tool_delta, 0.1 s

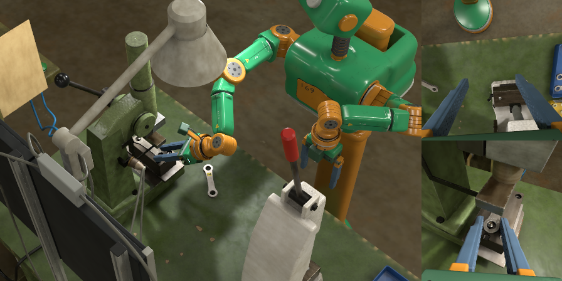R -147 1560 1178, -75 58 32, 39 0 92, 28. L 263 1449 1028, 0 100 0, 73 0 -69, 80. Camera 2582, 0 79 62, 100 1 0

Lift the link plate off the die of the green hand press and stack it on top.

R503500499500497501473 L500500500
